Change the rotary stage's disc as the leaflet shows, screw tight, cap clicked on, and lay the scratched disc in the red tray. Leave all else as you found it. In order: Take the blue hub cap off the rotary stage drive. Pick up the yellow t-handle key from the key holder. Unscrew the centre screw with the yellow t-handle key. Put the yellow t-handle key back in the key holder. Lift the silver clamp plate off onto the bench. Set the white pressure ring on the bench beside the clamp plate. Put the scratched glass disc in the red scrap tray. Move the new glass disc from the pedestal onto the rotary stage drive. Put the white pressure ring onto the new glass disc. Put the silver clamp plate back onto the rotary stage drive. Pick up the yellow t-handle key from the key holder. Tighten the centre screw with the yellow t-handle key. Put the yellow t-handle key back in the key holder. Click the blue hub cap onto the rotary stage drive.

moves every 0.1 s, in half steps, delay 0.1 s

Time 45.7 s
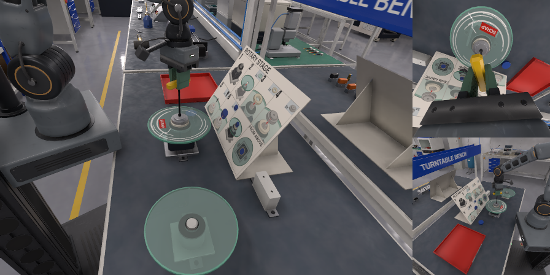C539 R484572397500600500422500563017e408484389

R497500501500396500500
R498500499499396502500
R498500499499396502500
R498500499499396502500
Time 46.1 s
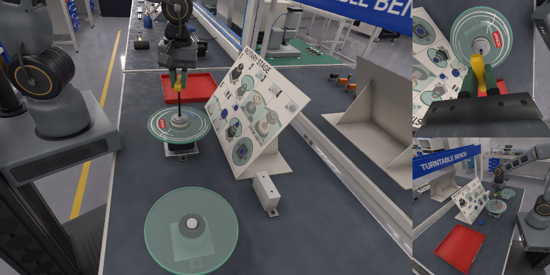C539 R484572398500600500400500492017e408484389

R498500499500394500500
R499500497499394502500
R499500497499396502500
R499500497498396499500
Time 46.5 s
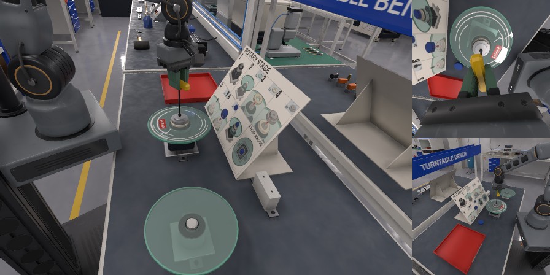C539 R483571397500600500435500424017e408484389

R499500497498394499500
R500500496497394501500
R501500496497396501500
R501500496497396501500
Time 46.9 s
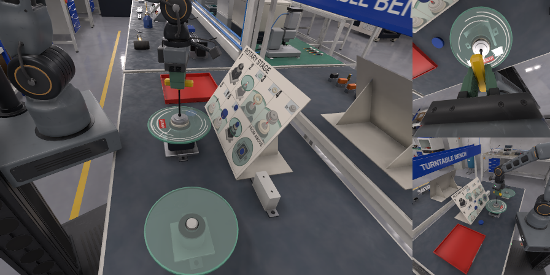C539 R483571397500600500506500400017e407484389

R501500496498394499500
R501500496498396499500
R503500497498394499500
R503500499497396501500
